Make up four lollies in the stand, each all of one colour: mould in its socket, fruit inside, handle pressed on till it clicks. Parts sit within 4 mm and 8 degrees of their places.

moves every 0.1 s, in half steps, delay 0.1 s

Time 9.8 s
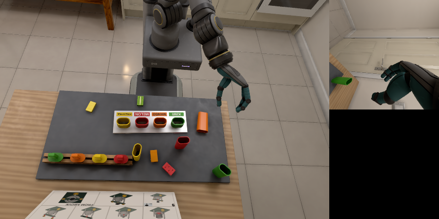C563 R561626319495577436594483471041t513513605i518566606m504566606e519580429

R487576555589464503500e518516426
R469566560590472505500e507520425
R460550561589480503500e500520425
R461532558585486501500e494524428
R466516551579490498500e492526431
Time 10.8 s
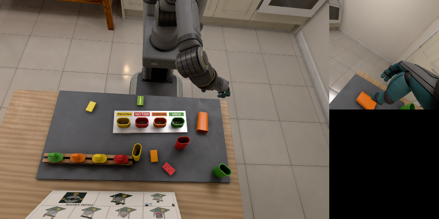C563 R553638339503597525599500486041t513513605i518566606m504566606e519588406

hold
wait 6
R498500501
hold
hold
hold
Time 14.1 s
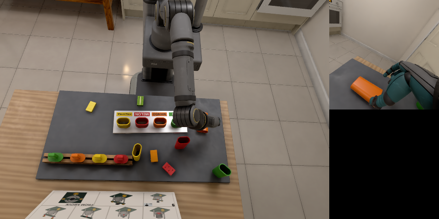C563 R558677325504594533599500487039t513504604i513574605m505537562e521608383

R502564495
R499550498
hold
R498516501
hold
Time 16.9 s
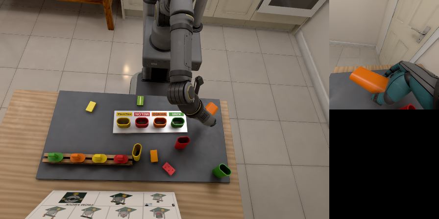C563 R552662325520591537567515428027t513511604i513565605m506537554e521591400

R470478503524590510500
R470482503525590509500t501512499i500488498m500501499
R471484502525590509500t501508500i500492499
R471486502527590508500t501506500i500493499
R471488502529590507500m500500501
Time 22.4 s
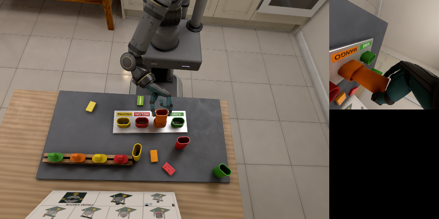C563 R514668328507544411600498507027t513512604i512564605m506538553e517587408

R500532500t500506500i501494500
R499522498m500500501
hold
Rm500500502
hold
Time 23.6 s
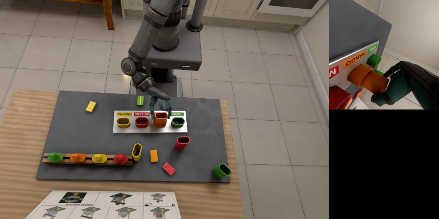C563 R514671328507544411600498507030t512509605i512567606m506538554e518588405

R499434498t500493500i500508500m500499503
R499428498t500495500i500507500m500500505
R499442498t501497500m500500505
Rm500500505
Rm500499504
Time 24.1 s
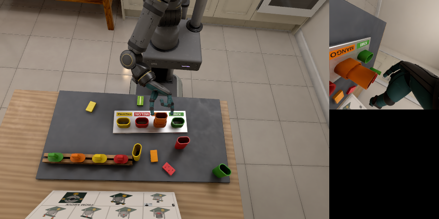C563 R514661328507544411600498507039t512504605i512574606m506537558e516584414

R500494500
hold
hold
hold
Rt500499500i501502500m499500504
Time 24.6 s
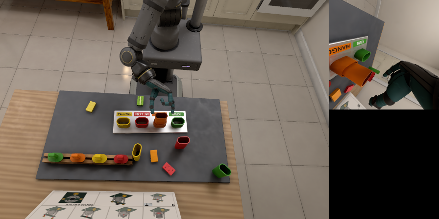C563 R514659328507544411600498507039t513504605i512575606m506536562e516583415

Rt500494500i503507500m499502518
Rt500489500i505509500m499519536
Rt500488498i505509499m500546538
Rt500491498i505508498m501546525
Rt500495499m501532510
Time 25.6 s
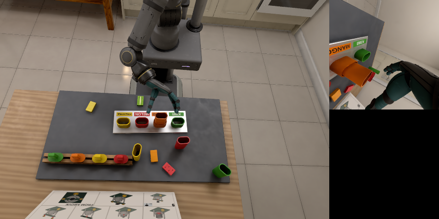C563 R514659328507544411600498507081t513489603i520589604m505590605e516583415

R495456496501496511500t500508501i500487501m500491500
R492444486502488529500t500511501i500484501m500488500
R486450478503480546500t500512500i500486500m500488500
R480466468504474564500t500512500i500489500m500488500
R477482462503468576500t500512500i500494500m500488500
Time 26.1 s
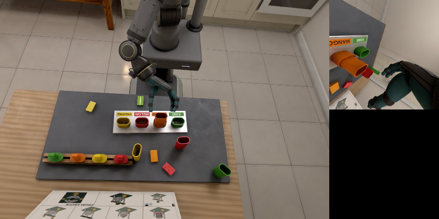C563 R513652326506547412597517515056t513503604i520570605m505575605e516582421

R476494461504466582500t500503500i500498500m500499500
R477500462505462584500t500507500i500495500m500498500e525508475
R477504462507462583500t500504500i500499500m500497500
R478506464508460585500i500499500m500496500
R479508466510460584500t500501500m500498500
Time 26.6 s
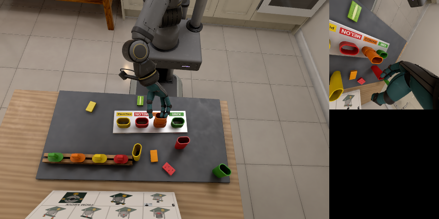C563 R509652319501552414569562538042t513512605i520566605m505568605e520583416

R479508466510458584500m500498500
R479508466511458581500m500499500
R480510468511456581500
R480510468512456580500
R480512468512456580500
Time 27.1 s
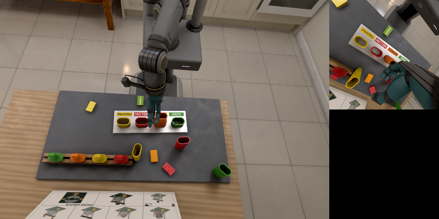C563 R504654313495557418510582556041t513512605i520566605m505566605e526586410

R479512466514454579500
R480514468516452578500
R480514468516452578500
R480514468518452577500
R479516466518450577500
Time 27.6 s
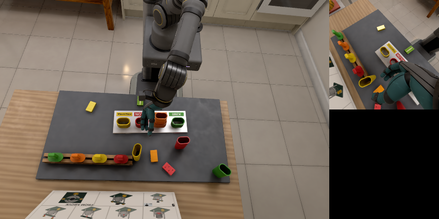C563 R501657307491561421458569558041t513512605i520566605m505566605e535592403

R479518466519450576500
R478520464521448575500
R477524462520448573500
R477530462521446571500
R477538462522448568500
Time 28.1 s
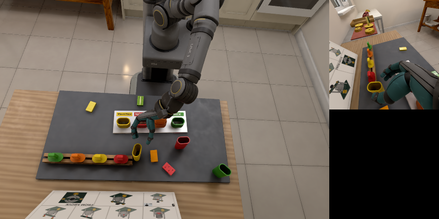C563 R497661301486565425415531543041t513512605i520566605m505566605e545600398

R480548468519454558500
R484558475516464546500
R490562485509476529500
R493556492
R496540497
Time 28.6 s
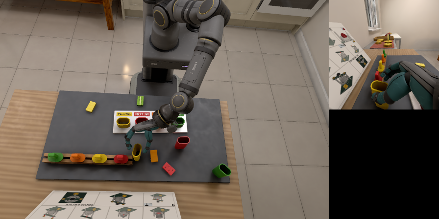C563 R494672296483568428403500523041t513512605i520566605m505566605e551611393

hold
R498510501
hold
hold
hold
R499500498t500503500i500497500m500497500
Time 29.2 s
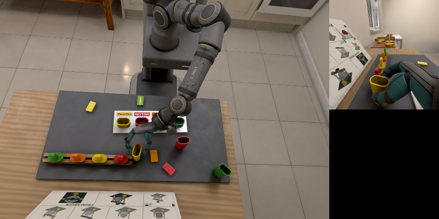C563 R494674296483568428403500522040t513513605i520565605m505566605e552612393

R498502496t500505500i500495500m500495500
Rm500495500
Rt500505500i500495500m500495500
Rt500504500i500496500m500495500
Rt500504500i500496500m500495500
Rt500504500i500496500m500495500
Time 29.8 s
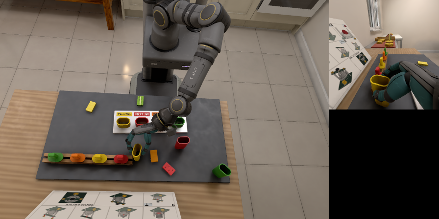C563 R494674296483568428403500522026t513519605i520558605m505558605e552613392

Rt500505500i500496500m500495500
Rt499500500i500495500m500499500
R498494501t500504499i500499500m500499499
R496474502500496500500t500507498i500499499m500498498
R494448506500488500500m500498499
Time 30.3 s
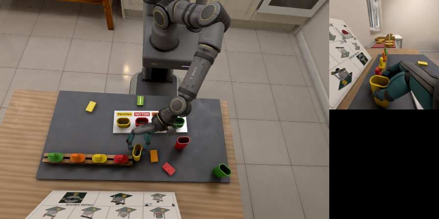C563 R494673296484568428402500522023t513521604i520556605m505556605e552612392

R485432518498470501500t501507498i499497499m500496499
R476430531498450501500t500506499
R467440543500432500500
R465454549500422500500
R464468550500416500500
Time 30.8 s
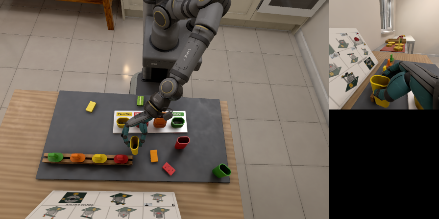C563 R490662301506567426400499492023t513521605i520556605m505556605e546599402

R465476549500414500500e385424541
R468480545500412500500e378438531
R471480543499410498500e388460516
R473480542499410498500e408484494
R471482543499410498500
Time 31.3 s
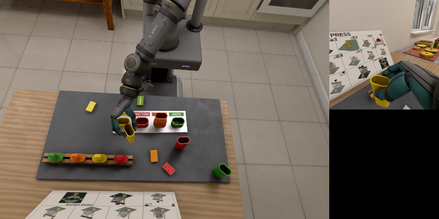C563 R485658309544567440420498440022t513521605i520556605m505556605e526588406

R470486542502410499500
R469490542502410499500
R467494543502410499500
R468498545502412499500
R470506544502418499500
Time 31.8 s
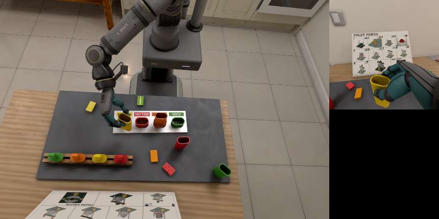C563 R481655318569568474466498406022t513521605i520556605m505556605e514594396

R473516542501426497500
R479532532501442497500
R485542522501460497500
R491536512
R497524506500488500500t501507499
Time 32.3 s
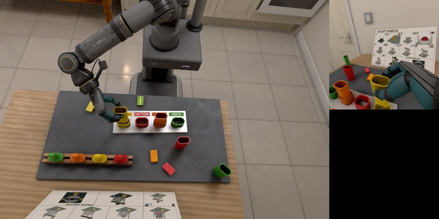C563 R477661325574567501502499400022t513521605i520556605m505556605e503604388

hold
R500504500500498500500
hold
hold
R502506499501500502500
R503514501
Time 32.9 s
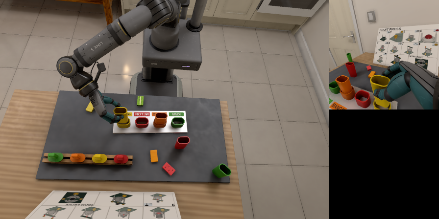C563 R477662325574567503505499400022t513521605i520556605m505556605e502605387

R504526500
R503534501501500502500
R502540499
R500542500
R500538500
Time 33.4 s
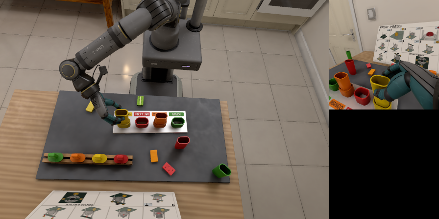C563 R478668325573568504505500400022t513521605i520556605m505556605e502607386

R500532500
R500522500
hold
hold
hold
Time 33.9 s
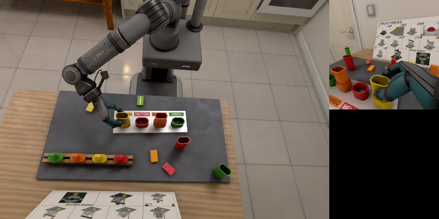C563 R478673325573568503505500400022t513521605i520556605m505556605e501609385

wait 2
R500498500t500505499i500498500m500498500
Rt500502500i500499500m500499500
R500496500t500499500i500501500m500501500
R500492500t500498500i500501500
R502472499t500498500i500502500m500502500
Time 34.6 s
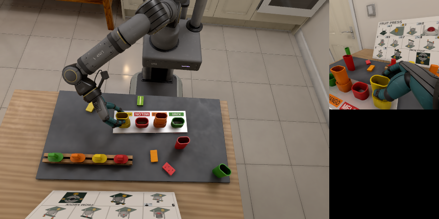C563 R478672325573568504505500400025t513519605i520557605m506557605e501609385

R505452497t500498500i500503500m500503500
R530438488499500503500t500495500i500506500m500506500e533470514
R558438477499498507500t500493500i500507500m500508500
R593450462500498512500t500495500i500506500
R620466452499496514500
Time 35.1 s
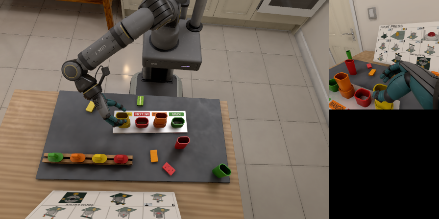C563 R482664323572569504505500400037t513514605i520564605m506564606e507603387

R635482446498496517500
R643492444497494520500
R644500443498496522500
R645506445498496522500
R644514446497496520500
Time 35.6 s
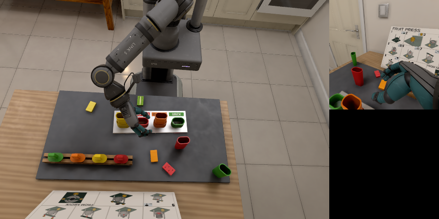C563 R510661312562578505508500400041t513513605i520566605m506566606e522598392

R639524450498496517500
R619540459498496513500
R595552473
R563556486
R538552495
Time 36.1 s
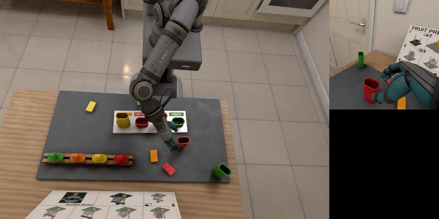C563 R530668305555583506511500401041t513513605i520566605m506566606e531599392

R520536498
R509522500
hold
hold
hold
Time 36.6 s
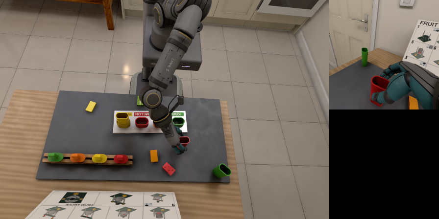C563 R534673305555583505511499401041t513513605i520566605m506566606e532601391

hold
R498502501499500503500t500508500i500495500m500494500
R499502503
R499502503i500495500
Rt500506500i500495500m500494500
Rt500506500i500495500m500494500
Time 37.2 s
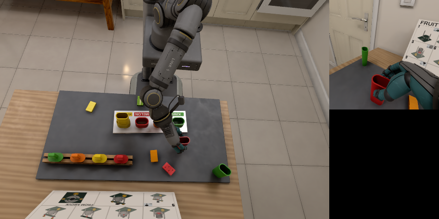C563 R534674305554584505511499401025t513521605i520559605m506559606e532600392

Ri500495500m500494500
Rt500500499m500499500
Rt500506498i500498499m500497498
Rt500508498i500498499
R498496501
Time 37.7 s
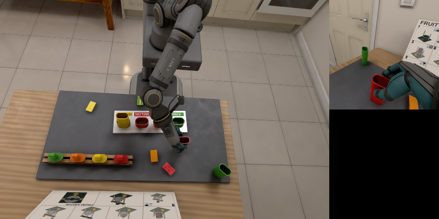C563 R534674305554584505511499401023t513522605i520557605m506557605e532600392

R496474502
R491446505m499496499e502482520
R472416515500502500500
R451398527
R426394539500504500500
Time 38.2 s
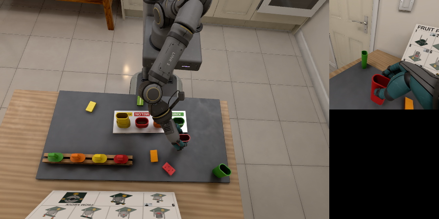C563 R531664307554584505510499401022t513522605i520558605m505557605e532597395

R408398549
R398406554502504499500
R391414560502504499500
R386426563502506499500
R386444563
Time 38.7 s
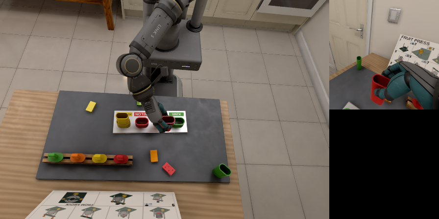C563 R513647316554584503507499400022t513522605i520558605m505557605e525589404

R395480558499504498500
R411520549
R435564536500502500500
R458594523
R477600513
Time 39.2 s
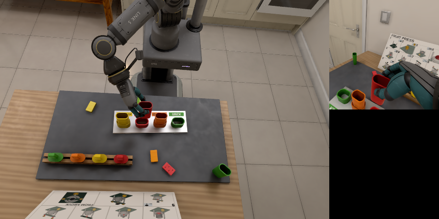C563 R497650325555584502505499400022t513522605i520558605m505557605e520589403

R488588507
R495560503
hold
hold
hold
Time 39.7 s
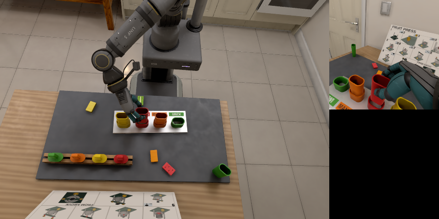C563 R496662326554584502505499400022t513522605i520558605m505557605e519592399

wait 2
R500506500502500499500
R498514501501498497500
R498526501t501507498i499496499
R498534501
R500540500e504516477
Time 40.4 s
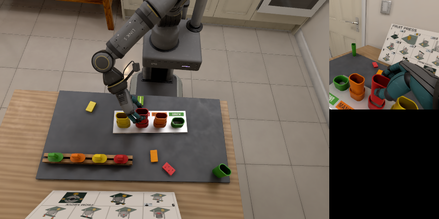C563 R495664326555583503506499400022t513522605i520558605m505557605e518593397

R500542500
R500538500
R500532500
R498522501
hold
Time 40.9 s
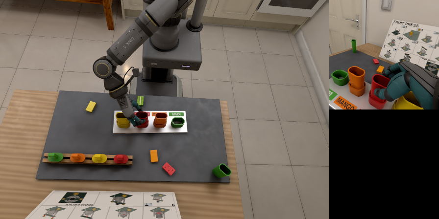C563 R496671326555583503506499400022t513522604i520557605m505557605e519596394

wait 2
R500500500t500505499i500498499m500498499
R500498500t500502500i500499500m500499500
Rt500499500i500501500m500501500
R500492500t500499500i500501500m500501500
R499470498t500498500i500502500m500502500
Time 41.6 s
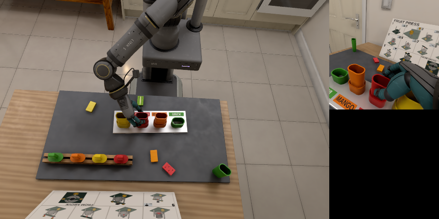C563 R496672327555583503506499400025t513521605i520558605m505558605e519596393

R503444496500502500500t500498500i500503500m500503500
R520418487501508497500t500494500i500506500m500506500
R544406476500514496500t500493500i500506500m500507500
R574416459501522493500
R595434445499530489500
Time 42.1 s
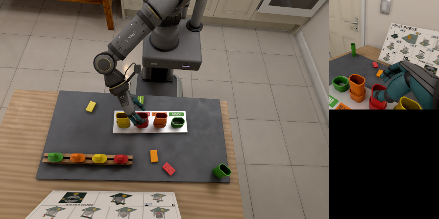C563 R499660324556583501502500400037t513515605i520565605m505564605e521590401

R609460437499536487500
R615476434498540485500
R617490435498542485500
R617498435496544484500
R617504435494544485500e547504515
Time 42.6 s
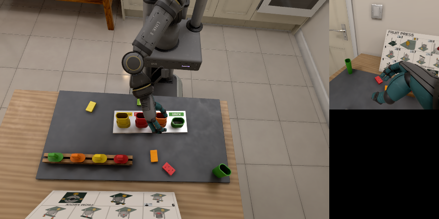C563 R519654312561578486478500402040t513513605i520566605m505566605e528587408

R617508435494544485500
R617512435495544487500
R619516434495544487500
R620524431493542488500
R622532430491540489500
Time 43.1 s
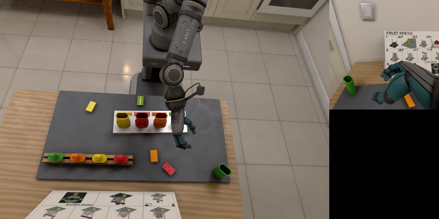C563 R542655299561572466452500412040t513513605i520566605m505566605e538590408

R621546429492534490500
R616558429493528492500
R599570436496522493500
R577574446497514495500e551580451
R553568459498508496500e542570461
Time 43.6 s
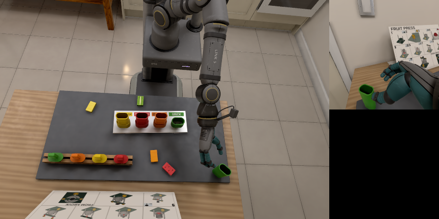C563 R565666285556566451435500424040t513513605i520566605m505566605e550603399

R534558470e532558471
R517538481e520538482
Re511522491
hold
hold
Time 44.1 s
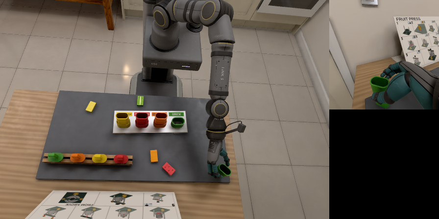C563 R569674281556566450433500425040t513513605i520566605m505566605e554610395

R500498500
hold
Rt500505500i500498500m500497500
R500500500t500507500i500495500m500495500
R500502500498502501500m500495500
Rt500505500i500496500m500495500
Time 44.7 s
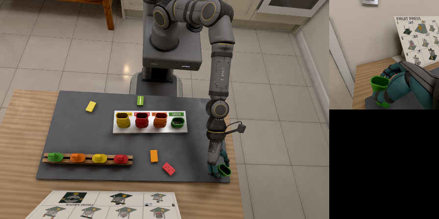C563 R569674281556566450433500425031t513518605i520562605m505562605e554611395

Rt500505500i500496500m500495500
Ri500496500m500495500
Rt500505500i500496500m500495500
Rt499500500m500499500
Rt500505499i500499500m500498499
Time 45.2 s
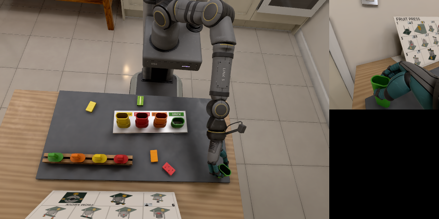C563 R569674281555566449433499426024t513521605i520558605m505557606e555611396

Rt500507498
R497496499t500508498i500498500m500496499
R496476502500498500500i500497499
R492452507499496498500
R477434524499488498500
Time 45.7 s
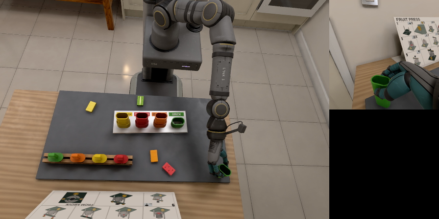C563 R569671281556565449434499425022t513523605i520558605m505557606e554609396

R457428547500480500500
R439436568500470500500e446420546
R430448580500464500500e438422548
R424462586502458499500e433430544
R424470586502456499500
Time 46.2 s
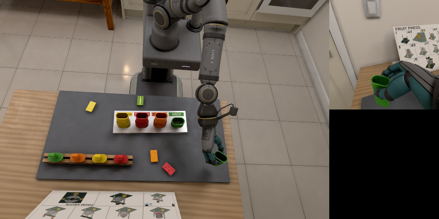C563 R560660292564565459447499415022t513523605i520558605m505557606e544596404

R425476587502454499500
R425480587502454499500
R425482587500454500500
R425484587500454500500
R425488587502454499500
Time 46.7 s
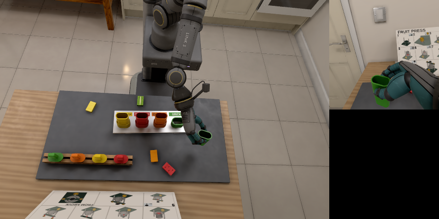C563 R545656311573565481477499403022t513523605i520558605m505557606e532587410

R426492589502454499500
R425502587502458499500t501506499
R431514582502462499500
R447530561500472500500
R465542540500480500500
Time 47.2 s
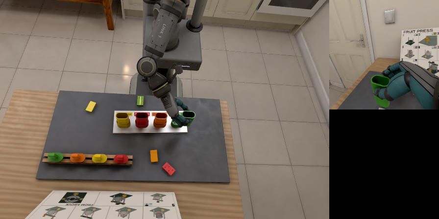C563 R533658326576565500501499400023t513522605i520558605m505557606e525586410

R481538520
hold
hold
hold
hold
